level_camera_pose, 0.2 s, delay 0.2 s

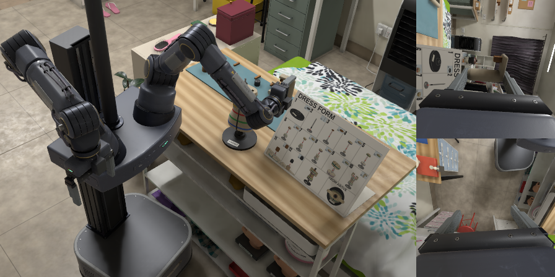R -269 888 771, 0 100 0, 56 0 83, 110. L 318 955 1305, 57 7 82, 4 -100 5, 73. Base. Camera 1320, 2 68 73, 100 -3 0
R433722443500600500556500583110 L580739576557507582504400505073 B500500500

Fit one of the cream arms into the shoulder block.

L577744576556500583500400500063
